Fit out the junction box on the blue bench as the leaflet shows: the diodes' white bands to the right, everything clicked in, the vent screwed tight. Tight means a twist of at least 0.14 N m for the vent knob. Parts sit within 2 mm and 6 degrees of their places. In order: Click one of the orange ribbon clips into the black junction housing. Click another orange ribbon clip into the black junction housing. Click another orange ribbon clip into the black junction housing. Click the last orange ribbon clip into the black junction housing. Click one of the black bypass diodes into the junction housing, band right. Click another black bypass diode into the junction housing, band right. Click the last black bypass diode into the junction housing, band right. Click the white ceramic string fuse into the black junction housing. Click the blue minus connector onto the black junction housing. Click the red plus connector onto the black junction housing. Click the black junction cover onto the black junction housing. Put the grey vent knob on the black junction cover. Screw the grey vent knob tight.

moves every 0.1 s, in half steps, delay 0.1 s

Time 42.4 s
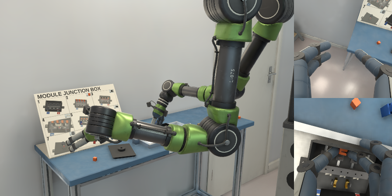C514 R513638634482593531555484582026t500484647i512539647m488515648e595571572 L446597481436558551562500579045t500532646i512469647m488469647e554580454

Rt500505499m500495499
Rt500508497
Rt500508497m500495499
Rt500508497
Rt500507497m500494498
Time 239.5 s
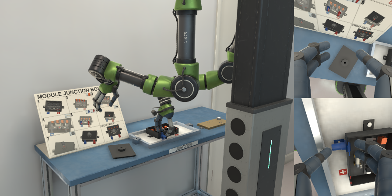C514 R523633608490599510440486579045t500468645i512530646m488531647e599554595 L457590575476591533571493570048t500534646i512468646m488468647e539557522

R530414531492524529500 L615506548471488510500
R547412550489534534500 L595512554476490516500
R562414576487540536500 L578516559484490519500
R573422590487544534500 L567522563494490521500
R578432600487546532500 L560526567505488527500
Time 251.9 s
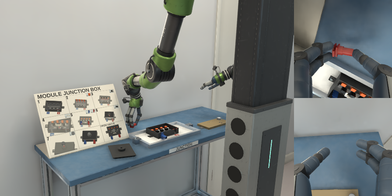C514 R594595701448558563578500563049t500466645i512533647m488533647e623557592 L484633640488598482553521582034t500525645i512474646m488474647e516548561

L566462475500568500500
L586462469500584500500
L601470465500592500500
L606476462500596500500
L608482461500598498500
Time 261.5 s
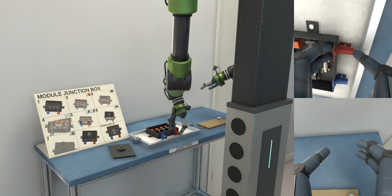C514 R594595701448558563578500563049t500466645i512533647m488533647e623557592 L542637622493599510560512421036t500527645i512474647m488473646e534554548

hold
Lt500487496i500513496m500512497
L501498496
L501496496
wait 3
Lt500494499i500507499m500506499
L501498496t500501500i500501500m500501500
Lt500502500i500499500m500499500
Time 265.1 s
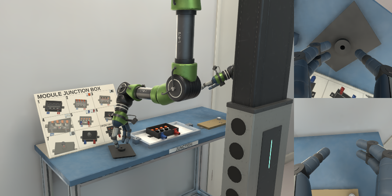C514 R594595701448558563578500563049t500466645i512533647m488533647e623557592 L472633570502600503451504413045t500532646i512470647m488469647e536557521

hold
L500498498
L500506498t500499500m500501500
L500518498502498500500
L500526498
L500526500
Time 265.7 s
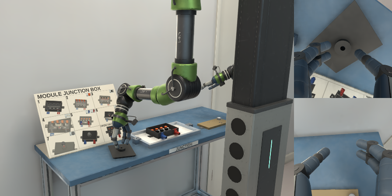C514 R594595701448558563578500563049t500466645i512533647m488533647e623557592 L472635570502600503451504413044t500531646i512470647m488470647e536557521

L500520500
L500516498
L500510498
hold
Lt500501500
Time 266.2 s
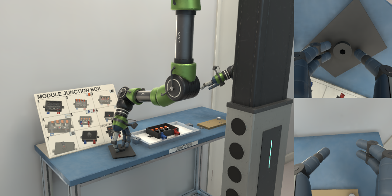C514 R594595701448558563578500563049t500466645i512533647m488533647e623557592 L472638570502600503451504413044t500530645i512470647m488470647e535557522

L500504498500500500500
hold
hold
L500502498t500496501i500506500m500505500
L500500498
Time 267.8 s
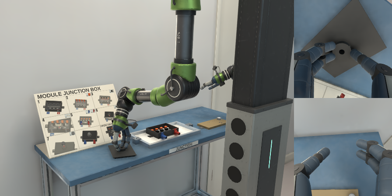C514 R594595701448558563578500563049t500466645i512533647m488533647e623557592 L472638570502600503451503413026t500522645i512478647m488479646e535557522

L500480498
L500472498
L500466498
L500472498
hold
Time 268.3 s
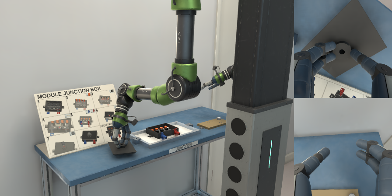C514 R594595701448558563578500563049t500466645i512533647m488533647e623557592 L472633570502600503451504413026t500522645i512478647m488479646e536557521

hold
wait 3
L502498500
hold
hold
hold
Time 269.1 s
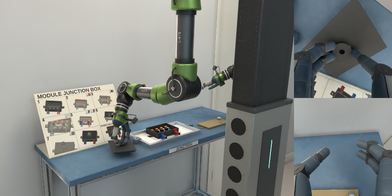C514 R594595701448558563578500563049t500466645i512533647m488533647e623557592 L472632570502600503451504413026t500522645i512478647m488479646e536557521

L513478515500512500500
L530458533500526500500
L555444560500542500500
L571444580500552500500
L585452595500560500500
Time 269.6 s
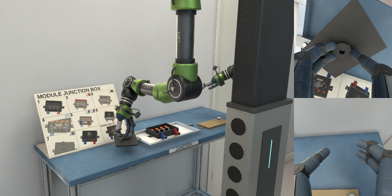C514 R594595701449558563578500563049t500466645i512533647m488533647e623557592 L478626577502600503438503422026t500522645i512478647m488479646e536557519

L591462604500562500500
L597474607500564498500
L598482610500564498500
L598492610500564498500
L596500609500562498500
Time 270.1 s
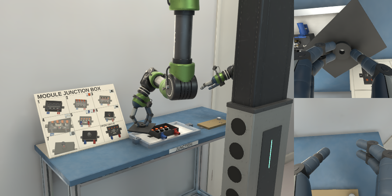C514 R594595701449558563578500563049t500466645i512533647m488533647e623557592 L498619600502600501409502458026t500522645i512478647m488479646e534557522

L595510607500562498500
L589518604500560498500
L580526590500554498500
L566530575500546498500
L548532555502534498500
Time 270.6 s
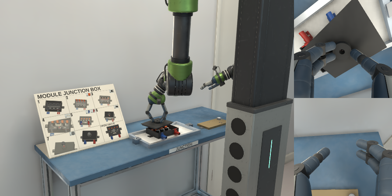C514 R594595701449558563578500563049t500466645i512533647m488533647e623557592 L517622622503600498400503500026t500522645i512478647m488479646e533557536

L533530537502526498500
L517520518
L507508507
hold
hold
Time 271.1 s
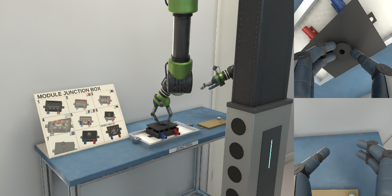C514 R594595701448558563578500563049t500466645i512533647m488533647e623557592 L522627629503600498401503515026t500522645i512478647m488479646e534556542

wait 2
L501506496500502500500
L503512496
L503514496
L500510498500500502500
L498506498
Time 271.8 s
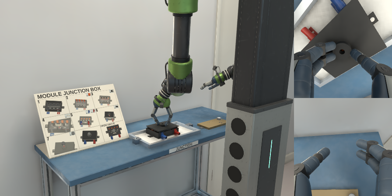C514 R594595701448558563578500563049t500466645i512533647m488533647e623557592 L523629629503600498401503516026t500522645i512478647m488479646e534555542

L498506498
hold
L501502496
hold
hold
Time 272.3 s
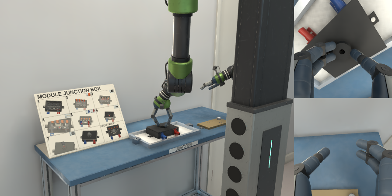C514 R594595701448558563578500563049t500466645i512533647m488533647e623557592 L523630629502600498401502516026t500522645i512478647m488479646e534555543

hold
L501500496
L501504496
L501508496
L501512496
L501516496
L501520496
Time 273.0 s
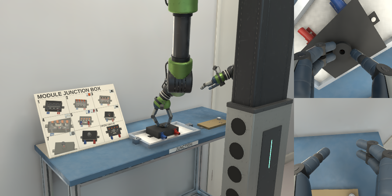C514 R594595701448558563578500563049t500466645i512533647m488533647e623557592 L523631629502600498401502516026t500522645i512479647m488479646e534555543

L501524496
L501526496498500498500
hold
hold
hold
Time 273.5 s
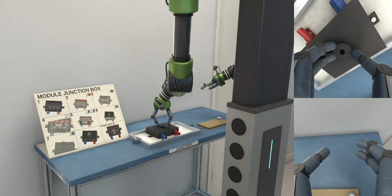C514 R595595701448557564578500563049t500466645i512533647m488533647e623557592 L522631629501600499401502515026t500522645i512479647m488480646e534555543

L501512496
L501502496
L501498496
L500494498
hold
hold
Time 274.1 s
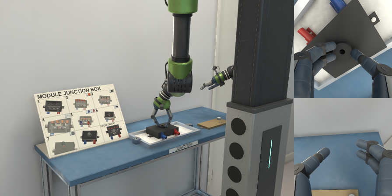C514 R594595702449558563578500563049t500466645i512533647m488533647e623557592 L523631629502600498401503516026t500523645i512479647m488480646e534555543

hold
hold
hold
R502508490509484498500t500505500i500495500m500495500 L500498498t500493498i500505498m500505499
R503516484520466492500 Lt500501500i500501500m500501500
R506528479535450487500t500505500i500495500m500495500 Lt500502500i500499500m500499500
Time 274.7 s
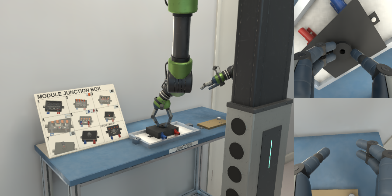C514 R594595701447557563577500564048t500467645i512532647m488532647e623557592 L523631629503600498401503516027t500523645i512479647m488480646e534555543

R506536481547444479500t500505500i500495500m500495500 L500494498t500503500i500497500m500497500
R504544480544438466500t500502500i500499500m500498500 L499476496500494498500t500503500i500496500m500496500
R502546480534434452500t500506499i500495499m500495499 L495456495503484496500t500507500i500491500m500492500
R500548482523434439500t500502500i500498500m500498500 L486438489508462491500t500508500i500491500m500491500
R499548484516436432500t500507498i500494499m500494499 L473430482513440484500i500493499
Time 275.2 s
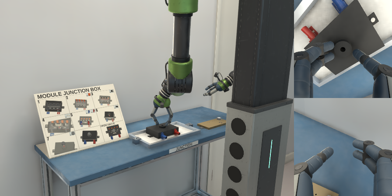C514 R595603697433552553541467585034t500474645i512526646m488525647e624557598 L523627629503600498401504512037t500528646i512473647m488475647e534555542

R499548485513440427500t500499500i500500501m500500501 L459430473521424478500m500496500
R499548485514442423500m500501500 L446434466528416475500t500501500m500498500
R499548485516444424500t500497501 L437442459530414471500
R499550485518444424500 L429446457531412468500
R498552487515442426500 L426452454528412465500
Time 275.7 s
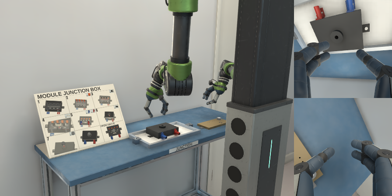C514 R595615694449579532478451584031t500475645i512524647m488524647e622556604 L514613624514597520410521462050t500534646i512467646m488468647e532557534

R496552489512440429500 L422456453526414462500
R497548493501440435500 L422462453524416460500
R497544495487442442500 L420466453523416458500
R498534500475450452500 L420468453522416453500
R498528500471458463500 L418472453522418451500
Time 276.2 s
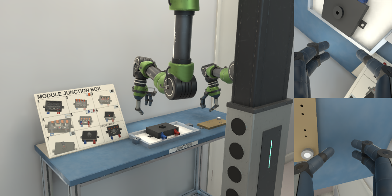C514 R596626692481596521424472559032t500475645i512524647m488524646e617555608 L498603615518585550459553425050t500534646i512467646m488468647e533557524

R498520500475466474500 L418474453522420451500
R500516498481474484500 L418476451523420449500
R501510496487484491500 L419478449524420450500
L419480449525420448500
L417482448526422450500
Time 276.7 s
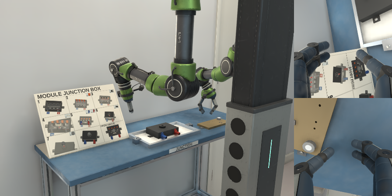C514 R596632692498600501409497540032t500475645i512524647m488524646e610551620 L479598606509569572529568432050t500534646i512467646m488468647e535557522

L416484450529422449500
L414486450530422451500
L414488450533422450500
L412490449531422449500
L412492449529422447500
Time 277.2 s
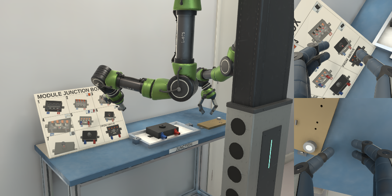C514 R596632691498600500408498540032t500475645i512524647m488524646e610551621 L460594595485552584581556480050t500534646i512467646m488468647e536557523

L416494452519426445500
L421496457512430441500
L430500463507436444500
L439504467506444452500
L453508472505454466500
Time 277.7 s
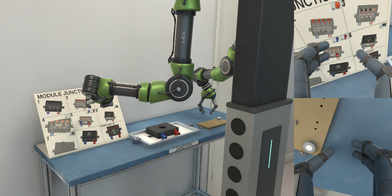C514 R596632691498600500408498540032t500475645i512524647m488524646e610551621 L442593586462552576592517535050t500534646i512467646m488468647e532557524

L464508478504464478500
L478506485504478489500
hold
hold
hold
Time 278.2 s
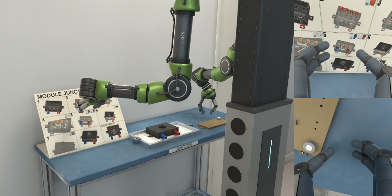C514 R596632691498600500408498540032t500475645i512524647m488524646e610551621 L434595581454557568583500556050t500534646i512467646m488468647e531557524

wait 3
R502498500
hold
hold
R502500500 B496498500
B486491500
B472483500
R509498496502500500500 B463478500
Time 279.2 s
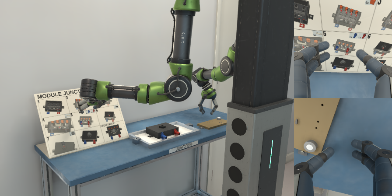C514 R597632691499600500408499540032t500475645i512524647m488524646e612551620 L435595581454557568583500556050t500534646i512467646m488468647e533557523

B463478500
B472483500
hold
hold
R478502508
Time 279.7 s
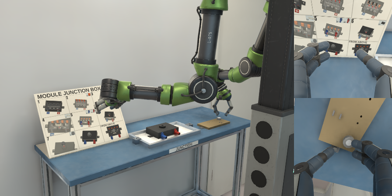C514 R617631683497600501408497540032t500475645i512524647m488524646e629551613 L456593572453556568582501557050t500534646i512467646m488468647e549557516

L482512507498500498500
hold
hold
hold
hold
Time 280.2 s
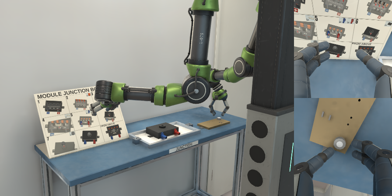C514 R612632685499600501408499540032t500475645i512524647m488524646e628551613 L451595574454558567583500556050t500534646i512467646m488468647e549557517

hold
L491504504
hold
hold
hold
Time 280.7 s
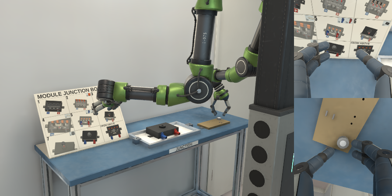C514 R613632685499600501408498540032t500475645i512524647m488524646e628551614 L451595574454558567583500557050t500534646i512467646m488468647e549557516

R502512492
R497526493500498500500
R495530495
R496524499
R498516498
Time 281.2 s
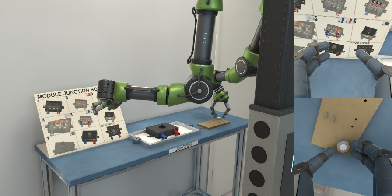C514 R613635684499600501408498539032t500475645i512524647m488524646e627551614 L452594574454557568582500557050t500534646i512467646m488468647e549557516

R500512498
R503506496
hold
hold
hold
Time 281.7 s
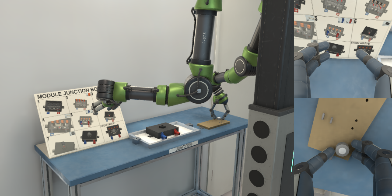C514 R613638684499600501408499539032t500475645i512524647m488524646e627550615 L452595574454557568583500557050t500534646i512467646m488468647e549557516

hold
R500498498t500503500i500495499m500496500
R502496498t500504500i500494499
Rt500504500i500494500m500495500
R502496498t500504500i500495500m500495500
Rt500504500i500496500m500495500
